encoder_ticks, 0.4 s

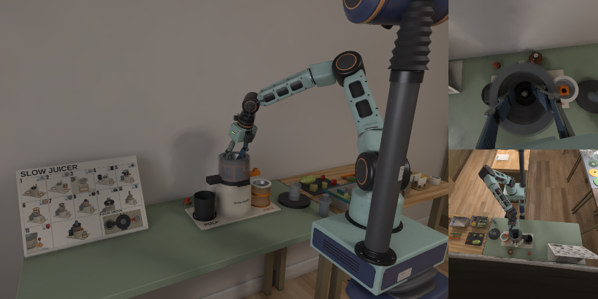R joints 29 42 60 98 124 -48 43, 617 129 974, 36 6 -93, 17 -99 0, 61. Torso joints 332. Base. Camera -467 737 1401, 85 -44 -29, -46 -89 1
2377,2522,2732,3167,3460,1506,2535,61,332,0,0,2048

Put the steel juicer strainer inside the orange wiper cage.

2372,2529,2722,3172,3450,1518,2544,61,332,0,0,2048
